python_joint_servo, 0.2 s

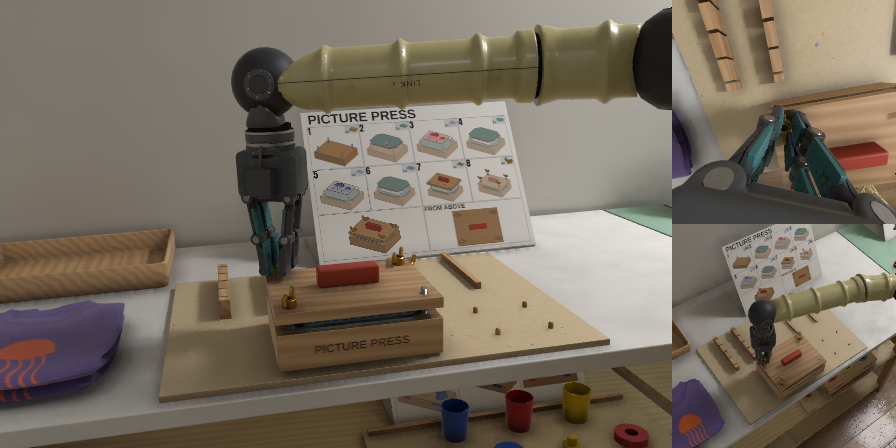R joints 90 7 88 75 90 89 100, 803 186 111, 0 0 -100, -52 -85 0, 13. Torso joints 586. Base. Camera -13 318 376, 93 -25 -26, -26 -96 -4
arm.servo_j([1.573, 0.116, 1.544, 1.306, 1.578, 1.550, 1.739])
arm.gripper.move(0.013)
torso.move(0.586)
base.move(0.000, 0.000, 0.000)

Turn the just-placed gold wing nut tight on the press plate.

arm.servo_j([1.573, 0.116, 1.543, 1.306, 1.578, 1.550, 1.713])
arm.gripper.move(0.045)
